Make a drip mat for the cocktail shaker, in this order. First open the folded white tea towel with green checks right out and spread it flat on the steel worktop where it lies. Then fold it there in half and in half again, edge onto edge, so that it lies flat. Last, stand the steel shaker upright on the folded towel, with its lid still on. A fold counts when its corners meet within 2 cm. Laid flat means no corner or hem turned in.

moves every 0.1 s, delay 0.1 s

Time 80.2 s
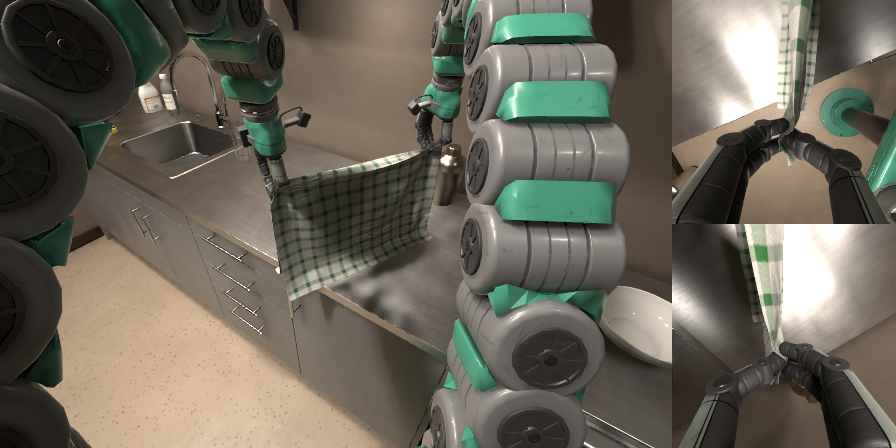C539 R557577419502597524454480587000t500492644i512503646m488503645e549513342 L471576376504598519545515412000t500508644i512498645m488497646e451513303

R492480454499516504500 L477482503506515504500
R491487452498516504500 L479487505505516505500
R490489450498517505500 L480491507505517506500
R489493449497518505500 L481492508505517506500
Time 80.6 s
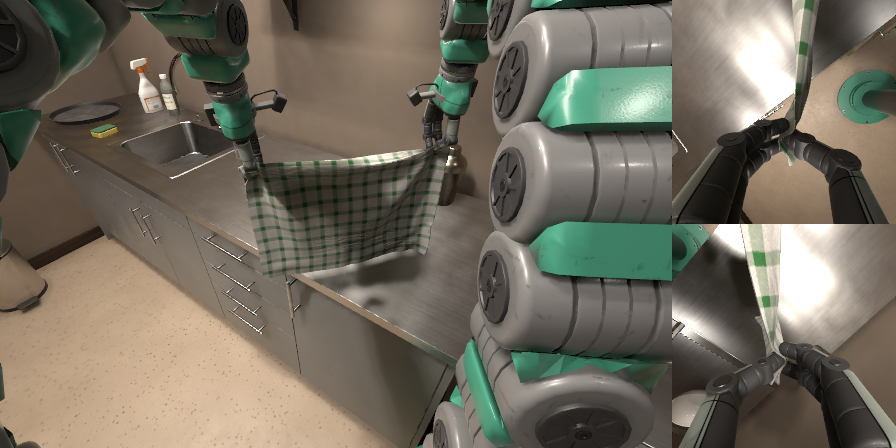C539 R553569399502597524477477595000t500492644i512503646m488503645e546504322 L461569378503596527522525406000t500508644i512498645m488497646e444510299

R488491449498518505500 L480493508505517506500
R488494450497518505500 L482494508505517506500
R487494450497518505500e481495458 L484495508505516507500
R484497451497518505500e479497458 L489499510504516507500
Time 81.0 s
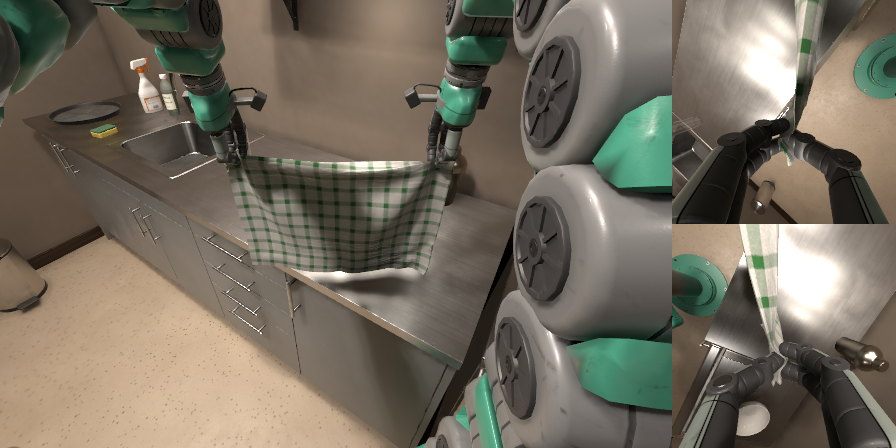C539 R548566377501598521505479598000t500492644i512503646m488503645e540500301 L452566381502594533495533406000t500508644i512498645m488497646e439510297

R481501452497518505500 L494502511503517506500
R479503453498518505500 L497503512502517507500
R478505454498518505500t500535473 L499504513502517507500
R478505454498518505500 L500505512502517507500
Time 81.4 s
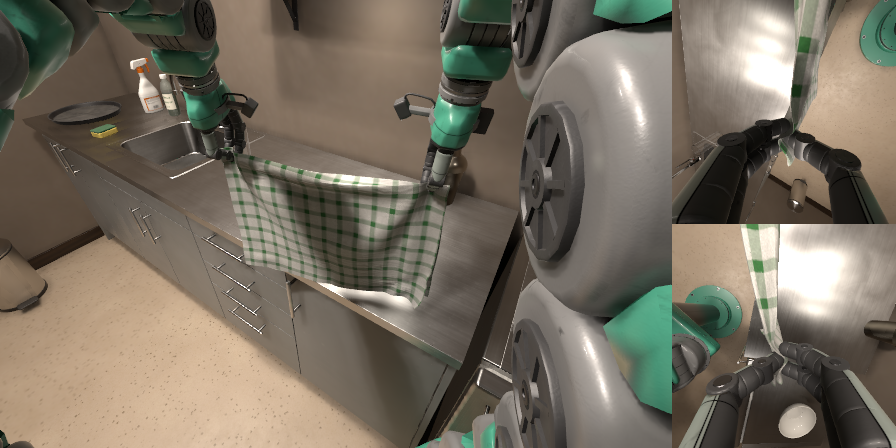C539 R540566356500598520532481593000t500492644i512503646m488503645e531500282 L450567386501593536467534412000t500507644i512498645m488497646e438511299

R479509457497518506500 L500507512501516506500
R483516465496514505500 L499516510499513505500
R488526476495510503500 L499527507496509504500
R494538487494506501500 L500538505492505502500
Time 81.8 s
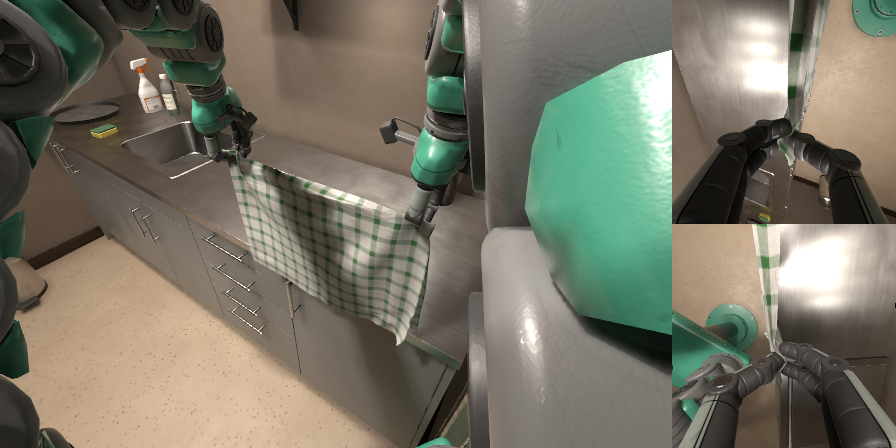C539 R531572339497599517554487583000t500492644i512503646m488503645e521504266 L450572391502594535446530421000t500507644i512498645m488497646e439514304

R498546496494502500500 L500547503490502501500
R500552499494501499500 L500551502489500501500
R500552501494500499500e492517521 L499551502488500501500
R501553501494500499500e494517524 L500553502487500501500
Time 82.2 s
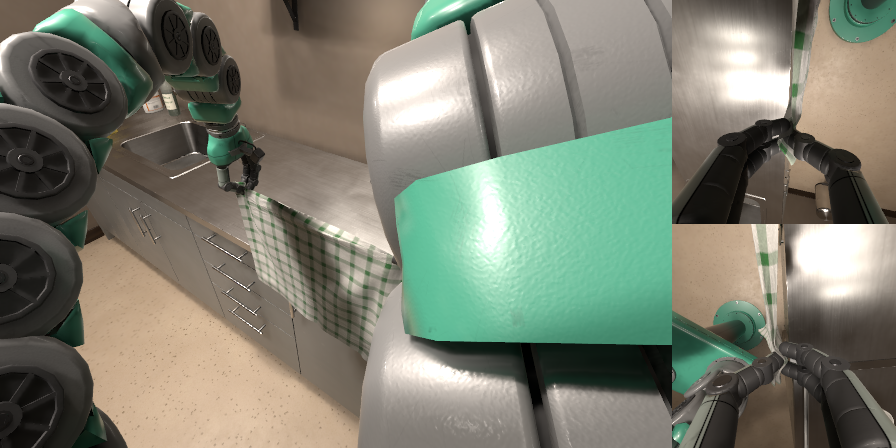C539 R530596337498600507557495582000t500492644i512503646m488503645e516512272 L450596392501598517443515419000t500507644i512498645m488497646e441525317

R503552503495500499500 L501553503488500500500
R506550506495500499500 L504549508490500500500
R509545513497500499500 L508545514492499501500e521537533
R515542521498500499500 L514542521e527539532
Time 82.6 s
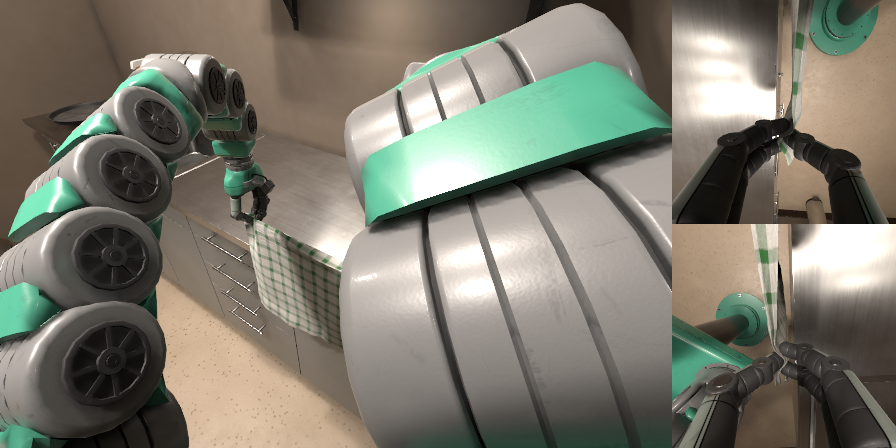C539 R532615339499600501557500582000t500492644i512503646m488503645e516517281 L451615394501600503443503418000t500507643i512498645m488497646e445536328

R520538527 L519539528e529539531
R523536531 L521536531t500465474
R524532533 L522531533502500500500
R526525535 L524525536506500499500
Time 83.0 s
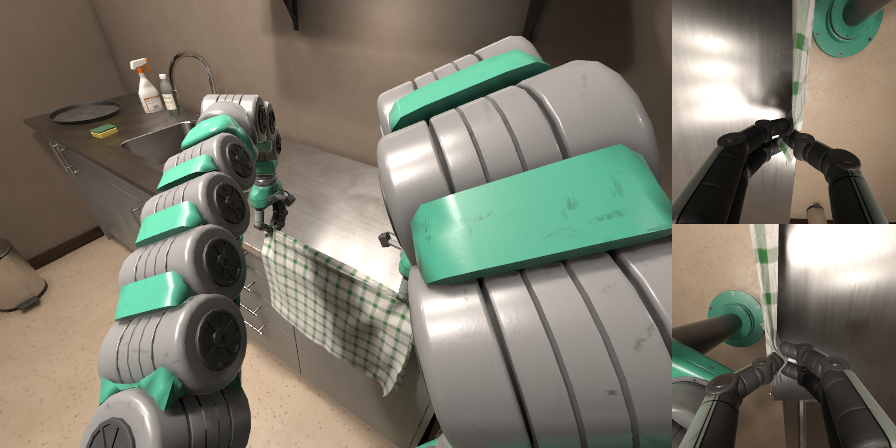C539 R540631351500600499557501582000t500492644i512503646m488503645e522521302 L460632406500600500443500418000t500507643i512498645m488497646e458553342

R528517539 L526517539510500497500
R529511542 L528510541513500496500
R530507543 L528505542516500496500e514516505
R532505544 L529504542517500496500e514516504
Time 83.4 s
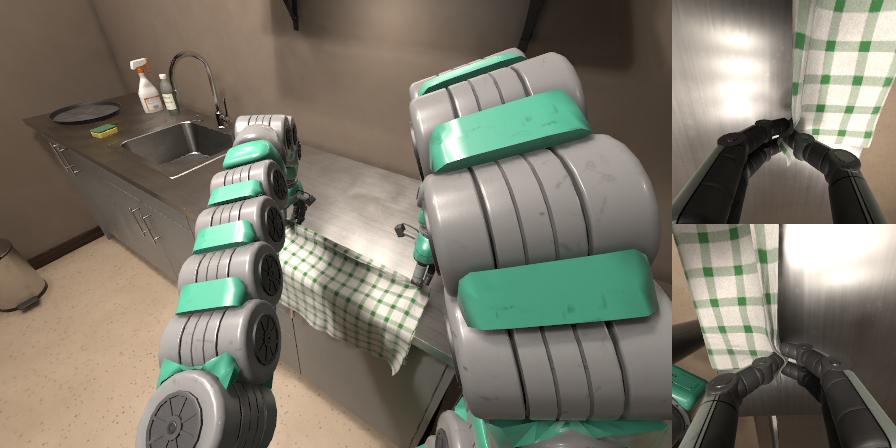C539 R552638368500600499557501582000t500492644i512503646m488503645e532526323 L472638424504599515443515419000t500507643i512498645m488497646e467566350

R532504544 L529504542516500496500
R531505543 L529502543517500496500
R531504544 L529503543517500495500
R532504545 L529504543517500495500
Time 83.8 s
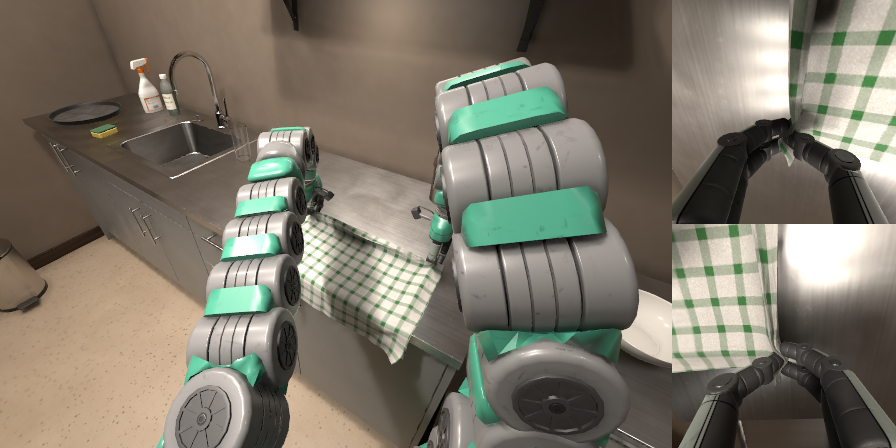C539 R565640387500600499557501582000t500492644i512503646m488503645e543530340 L485640442509592537444536425000t500507643i512498645m488497645e474574353

R531505544 L528503543517500496500
R530504542 L527503541516500496500e513528509
R528504538 L523504537515499496500e511530509
R521503528 L518501528512499496500e507522506
